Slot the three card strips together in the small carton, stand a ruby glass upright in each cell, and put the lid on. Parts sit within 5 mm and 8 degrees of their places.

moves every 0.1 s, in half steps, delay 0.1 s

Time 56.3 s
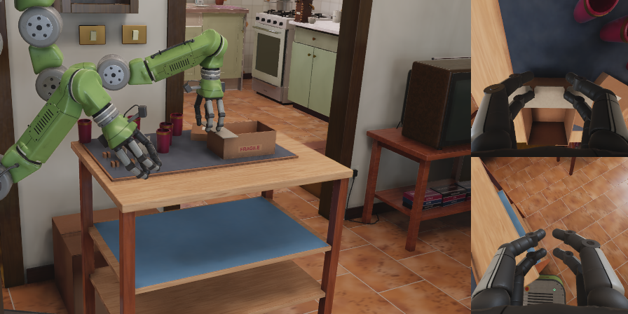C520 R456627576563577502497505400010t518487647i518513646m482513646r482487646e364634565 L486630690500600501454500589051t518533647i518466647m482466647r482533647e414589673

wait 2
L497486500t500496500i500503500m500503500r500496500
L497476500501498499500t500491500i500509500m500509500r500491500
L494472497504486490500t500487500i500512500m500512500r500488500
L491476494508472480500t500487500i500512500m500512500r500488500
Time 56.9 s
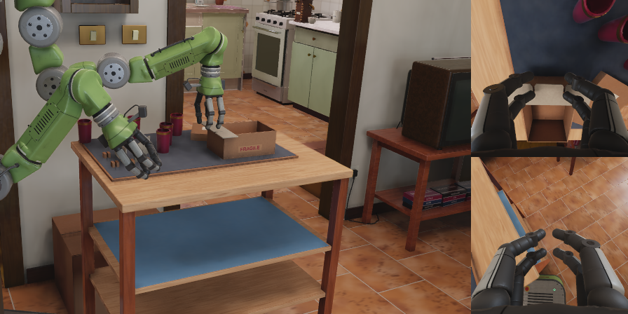C520 R456627576563577502497505400010t518487647i518513646m482513646r482487646e364634565 L486628690501600501454499589045t518529647i518469647m482469647r482530647e414588673

L491482494512462473500t500494500i500511500m500511500r500493500
L491490494512458470500t500495500i500505500m500505500r500494500e457548478
L490496493511458469500t500499500r500499500
L490500493511458466500t500494498i500505498m500505498r500494498
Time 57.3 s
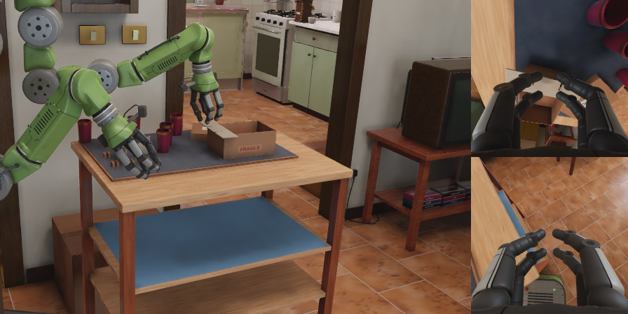C520 R456627576564577502497505400010t518487647i518513646m482513646r482487646e365635565 L485624689518598511433504574021t518518647i518482647m482482647r482519647e405594670

L490500493509458464500t500499500i500502500m500502500r500498500
L489506495505458463500
L489506495502460460500
L489508495499462458500
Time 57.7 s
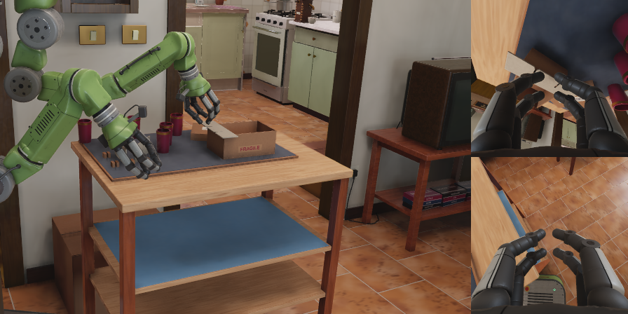C520 R456627576563577502497505400010t518487647i518513646m482513646r482487646e365635565 L484624689537589526416521549016t518515647i518484646m482484646r482516646e393605665

L490510496496464455500
L491512497494468455500
L494514497489470456500
L494514497488474458500
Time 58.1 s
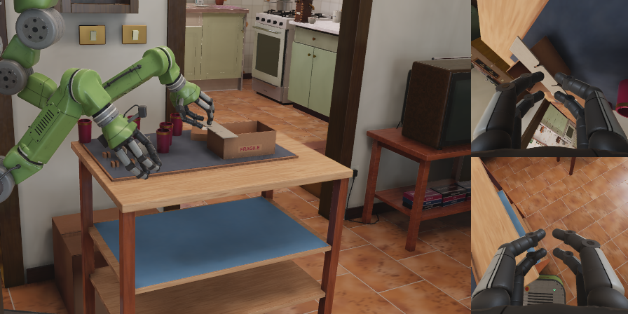C520 R456627576563577502497505400010t518487647i518513646m482513646r482487646e365635565 L483626688556574537417550525016t518516647i518484647m482484647r482516647e379615663

L494514497487478459500
L496514499484480462500
L497514500482484466500
L499514501485488469500
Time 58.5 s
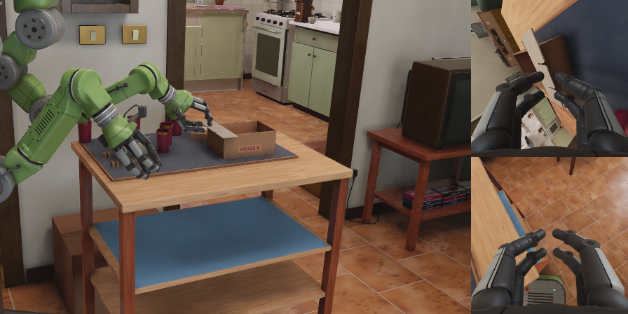C520 R456627576563577502497505400010t518487647i518513646m482513646r482487646e366635565 L482629688569559541434575504016t518516647i518484647m482484647r482516647e368621662

L499514501487490471500
L499512501487490473500
L499514501490492473500
L501514501492494473500
